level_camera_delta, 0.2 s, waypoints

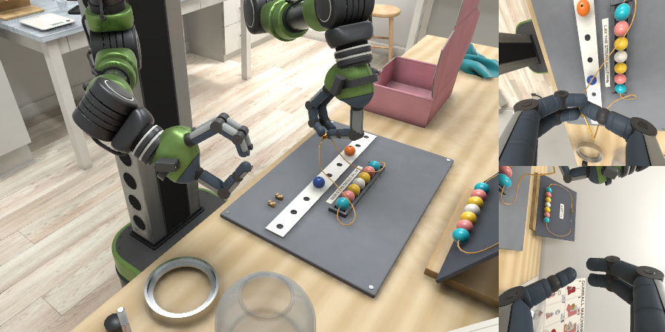R 2 339 487, 97 -10 -21, -6 -98 19, 12, tips 0 -15 129, 12 14 130, -12 14 131. L 145 402 651, -23 97 8, 62 21 -76, 0, tips 0 7 129, 12 -3 128, -12 -9 131. Base. Camera 523, 0 59 81, 100 0 0

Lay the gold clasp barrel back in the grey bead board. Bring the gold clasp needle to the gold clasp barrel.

R486495490500500500501t500500500i500500500m500500500 L479520514494510490500t500496498i500501499m500512491 B500500500
